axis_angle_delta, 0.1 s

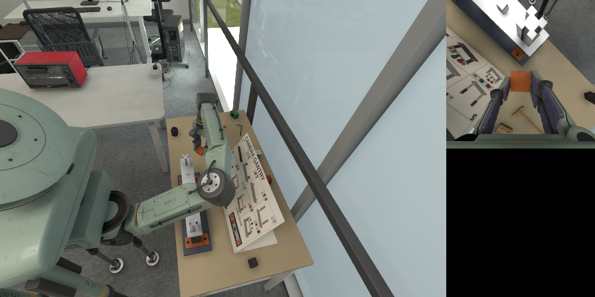R 525 338 194, -12 -12 -98, -72 69 1, 36. Base. Camera 506 -305 939, 12 64 -76, 99 -14 4

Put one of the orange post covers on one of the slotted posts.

position: -2.2 -1.7 3.4; rotation: -0.02 0.10 -0.99 15.5; gripper: 2.8
base: 0.0 0.0 0.0
